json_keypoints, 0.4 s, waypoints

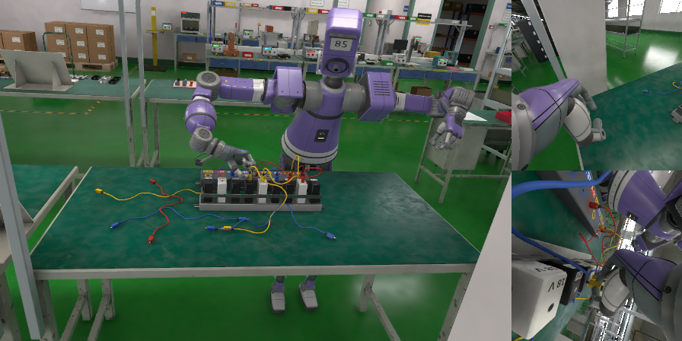R 385 -344 129, 69 56 -46, -65 76 -6, 2, tips 19 34 107, 18 57 108, 7 45 63, -10 44 55. L 406 301 264, -5 -45 -89, -99 13 -1, 9, tips 17 -30 106, 18 -64 108, 7 -44 74, -10 -40 66. Base. Camera 1591 -509 692, -90 13 -40, 11 99 7
{"right": {"points": [302.3, -410.8, 184.4, 392.0, -352.3, 129.3, 377.9, -335.9, 127.9], "thumb": [19.2, 34.2, 106.6], "index": [18.4, 56.8, 108.1], "middle": [6.6, 45.0, 62.7], "ring": [-10.2, 43.6, 55.2]}, "left": {"points": [412.1, 354.7, 371.4, 391.5, 303.2, 264.0, 420.4, 299.4, 264.3], "thumb": [17.2, -29.7, 106.1], "index": [17.6, -63.9, 107.7], "middle": [6.5, -43.8, 73.8], "ring": [-10.0, -40.4, 65.9]}, "base": [0.0, 0.0, 0.000]}

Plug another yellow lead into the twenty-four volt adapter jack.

{"right": {"points": [302.7, -411.9, 180.9, 391.8, -352.7, 125.8, 378.8, -337.6, 124.5], "thumb": [21.3, 54.0, 95.5], "index": [22.5, 38.6, 96.0], "middle": [6.6, 45.0, 62.8], "ring": [-10.2, 43.2, 55.6]}, "left": {"points": [412.2, 354.6, 371.5, 391.5, 303.1, 264.1, 420.7, 299.2, 264.4], "thumb": [17.2, -29.4, 106.3], "index": [17.2, -64.7, 108.5], "middle": [6.5, -43.9, 74.0], "ring": [-10.0, -40.4, 65.3]}, "base": [-0.1, 0.0, 0.000]}
